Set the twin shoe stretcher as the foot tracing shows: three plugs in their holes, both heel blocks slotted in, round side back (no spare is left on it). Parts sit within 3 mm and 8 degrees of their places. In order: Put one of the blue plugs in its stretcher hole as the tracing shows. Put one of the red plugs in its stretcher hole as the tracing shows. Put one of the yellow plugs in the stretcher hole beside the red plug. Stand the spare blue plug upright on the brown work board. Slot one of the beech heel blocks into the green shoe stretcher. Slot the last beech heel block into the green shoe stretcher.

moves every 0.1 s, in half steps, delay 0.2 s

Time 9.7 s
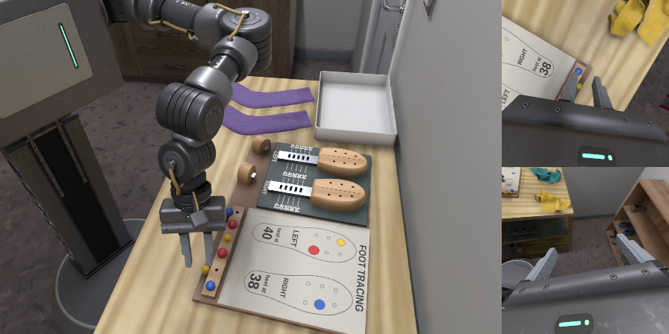C545 R311594301569558457473466410110e242589378 L475660348502594467401499490027e495586427

L504528496
L500512500
L498506500
hold
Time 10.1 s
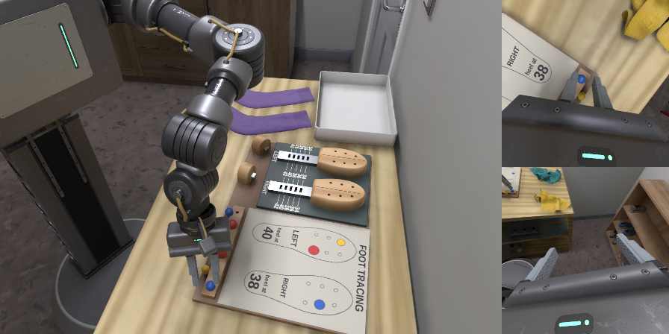C545 R311594301569558457473466410110e242589378 L476668347504595468401500488027e493591425

L500502500500498500500
hold
hold
hold
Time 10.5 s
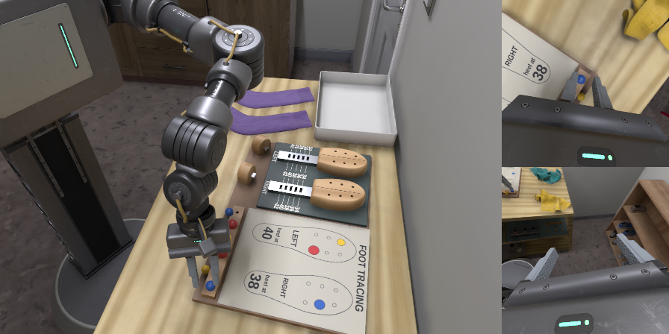C545 R311594301569558457473466410110e242589378 L476668347504595468401500487027e493591425

L504508504
L508518508
L508526508
L506528504
L502524502
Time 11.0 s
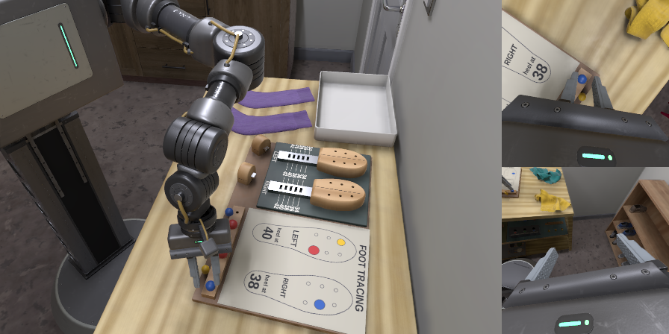C545 R311594301569558457473466410110e242589378 L476670348504595468401500487027e494592426

L500518502
hold
L502502500
hold
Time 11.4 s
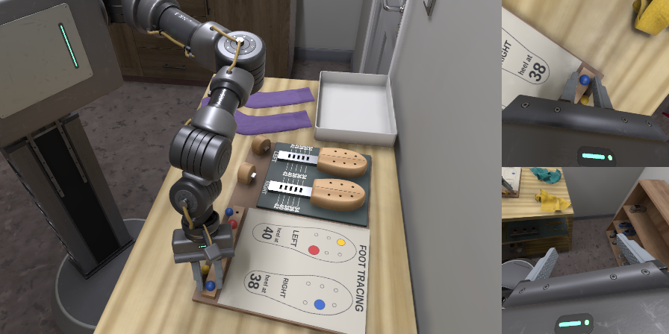C545 R311594301569558457473466410110e242589378 L477674348504595468401500487027e494595426

L502502500500500500473
hold
hold
hold
hold
